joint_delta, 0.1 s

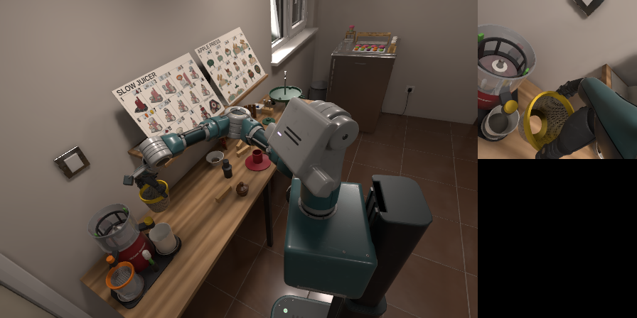R joints 98 40 -82 102 62 -95 73, 594 -126 1072, -2 -4 -100, 96 -28 -1, 95, tips 15 -10 124, 24 100 125, 6 101 126, -10 43 56, -22 42 51. Torso joints 669. Base. Camera 89 354 1661, 26 -73 -63, -96 -24 -12

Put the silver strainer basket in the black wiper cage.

R530411515369518491447485t500516503i499490502m500493501r500500500l500500500
